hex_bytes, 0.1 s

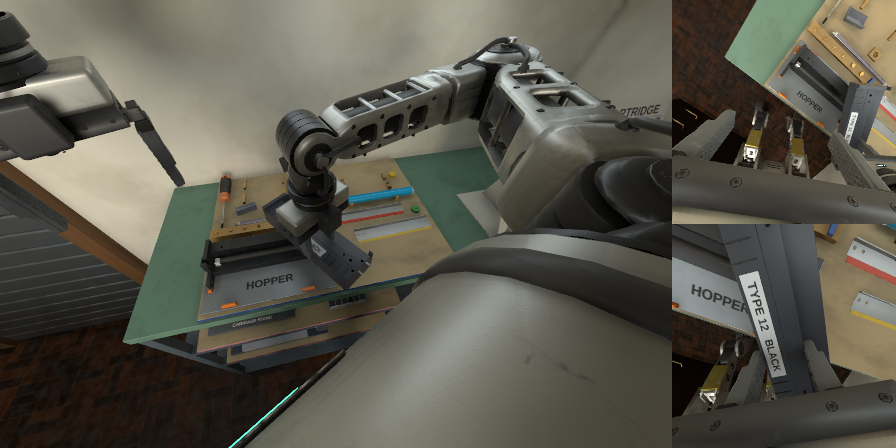R -33 357 241, 1 100 0, 69 0 72, 46. L -251 180 188, 0 100 0, 79 0 61, 110. Base. Head -38 51. Camera 498, 0 78 63, 100 0 0

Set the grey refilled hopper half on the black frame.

86A78081880680562DAD7800800800800800800000800800800800800
